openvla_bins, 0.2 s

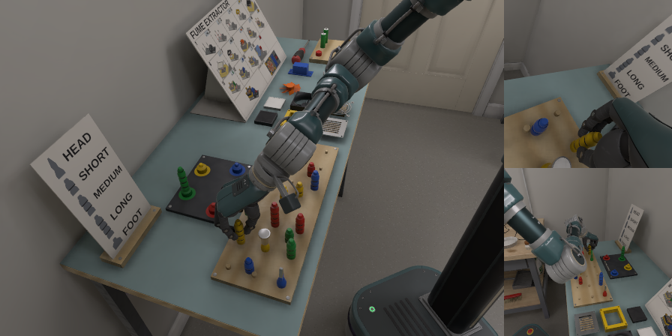R -25 129 755, 6 71 70, -99 13 -5, 11, tips 15 34 124, 24 59 126, 6 60 125, -10 40 60, -21 39 55. Base. Camera 1487, -7 -72 -69

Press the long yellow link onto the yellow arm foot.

127 122 125 128 128 128 0 128 128 128 128 128 128 128 128 128 128 128 128 128 128 127 128 128 128
